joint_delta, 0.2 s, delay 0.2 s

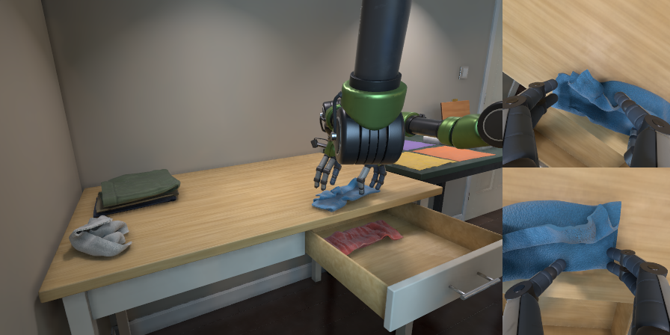R joints 5 4 88 39 -96 72, 505 -187 842, 14 0 -99, 22 -97 3, 60, tips 0 -39 145, 12 38 147, -12 38 146. L joints -31 11 88 8 -68 145, 518 -19 885, 7 23 -97, 49 -86 -17, 84, tips 0 51 146, 12 -50 147, -12 -50 147. Torso joints 721. Base. Camera -201 533 1184, 90 -36 -26, -38 -92 -5

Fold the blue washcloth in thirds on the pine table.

R499500499498501500501t500499500i500500500m500500500 L483479489493535513501t500500500i500500500m500500500 B500500500
